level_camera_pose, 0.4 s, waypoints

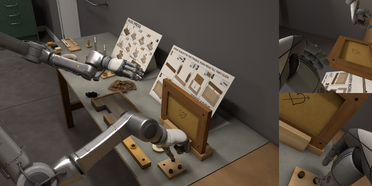R 137 705 707, 15 98 9, 92 -18 36, 12, tips 15 30 134, 17 71 136, 7 47 80, -11 44 71. L -10 586 1063, 87 49 -5, -30 59 75, 54, tips 13 -16 134, 25 -86 135, 6 -86 135, -11 -87 131. Base. Camera 791, 0 53 85, 100 0 0
R534676427515598509592482536012t500500500i500500500m500500500r500500500 L497646516587549495470559575054t500500500i500500500m500500500r500500500 B500500500

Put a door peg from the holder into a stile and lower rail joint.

R532677424530595494568483572013
